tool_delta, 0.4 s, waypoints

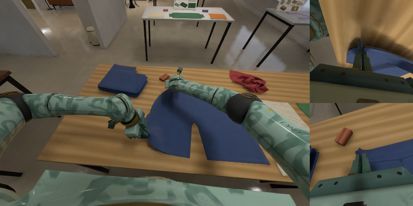R 123 531 553, 8 71 70, 99 0 -11, 7. L -44 491 200, 35 93 -4, 11 0 99, 4. Base. Camera 1420, 0 80 60, 100 0 0

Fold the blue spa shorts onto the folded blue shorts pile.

R510507491500500500501 L468499476500514501501 B500500500
